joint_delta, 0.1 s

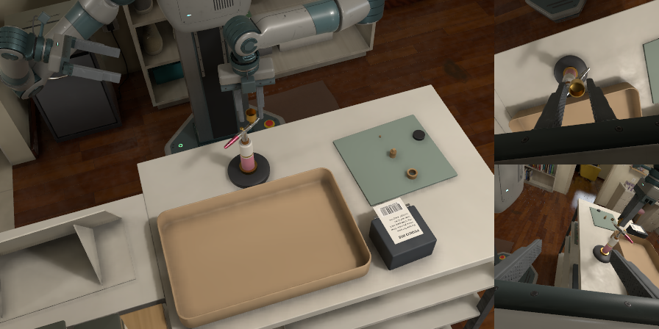R joints 7 55 37 132 -49 92 -41, 347 -301 1155, 13 89 -44, 97 -4 22, 128. L joints 101 17 -84 95 -79 98 -108, 579 10 1095, 0 0 -100, 12 99 0, 38. Torso joints 705. Base. Camera 1557 -156 2189, -60 9 -80, 24 97 -8

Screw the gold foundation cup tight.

L515502479500513482832500 B500500500
